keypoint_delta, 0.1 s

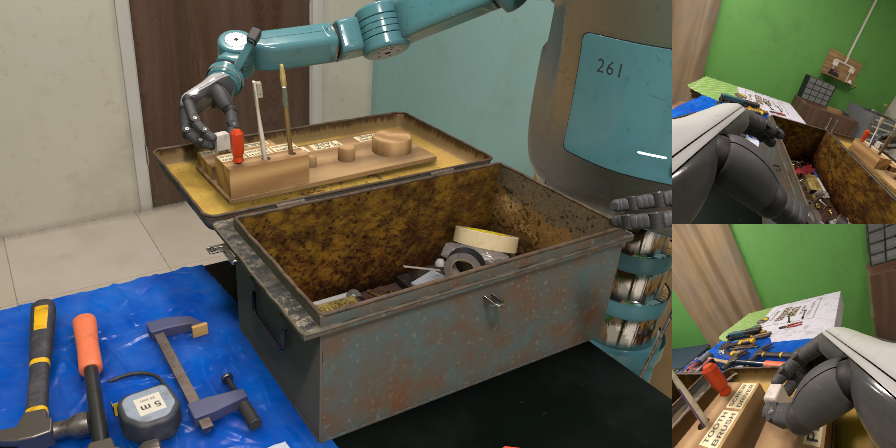R -177 365 1017, 44 48 -76, -87 1 -49, 18, tips 15 30 124, 21 62 125, 4 63 125. L 357 316 683, -60 39 70, 79 12 61, 96, tips 15 12 123, 21 -106 124, 4 -106 125. Base. Camera 1321, 1 45 89, 100 -2 0

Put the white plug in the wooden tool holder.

R500503500488501492513501507t501521493i499486495m500493497 L500500500 B500500500
